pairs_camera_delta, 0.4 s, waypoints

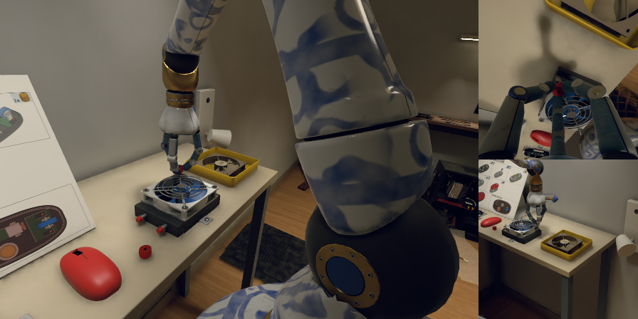R -147 16 613, -11 92 39, 81 31 -50, 14, tips 0 -15 146, 14 8 145, -13 6 146. Base. Camera 342, 11 -92 -38

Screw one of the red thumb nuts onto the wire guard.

position x=+2 y=-2 z=-1 rotation rx=-0.7 ry=+6.0 rz=+2.5 grip=+4 thumb thumb_x=+0 thumb_y=-3 thumb_z=+1 index index_x=+3 index_y=+1 index_z=+0 middle middle_x=-2 middle_y=+2 middle_z=+1 | base forward=+0 left=+0 turn_left=+0.0
